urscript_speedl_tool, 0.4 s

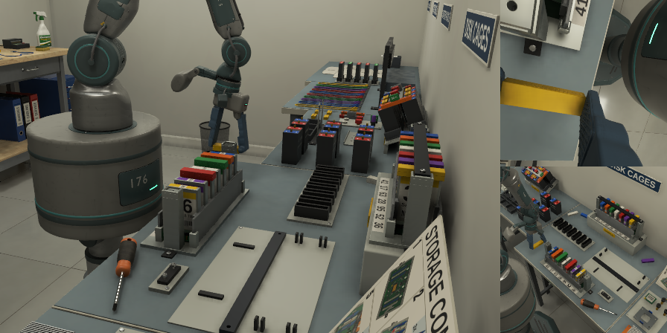R -87 385 1252, -22 98 -1, -91 -20 35, 74. Base. Camera 1343, 1 34 94, 100 -2 0

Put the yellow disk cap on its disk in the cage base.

speedl(in_tool([0.195, -0.001, -0.117, 0.03, -0.03, -0.06]), a=5)
rq_move(70)
set_base([0.000, 0.000, 0.000])
